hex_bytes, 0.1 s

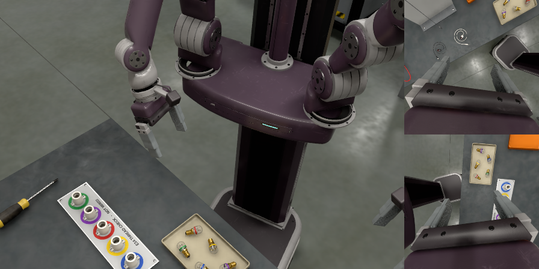R -80 764 702, 29 93 -22, -54 -3 -84, 94. L 356 733 409, -33 94 -11, -8 9 99, 94. Base. Camera 1059, 0 73 68, 100 0 0

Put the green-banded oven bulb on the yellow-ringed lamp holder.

7D585B8E97E58668362B97FD8057FC800800800000800800800
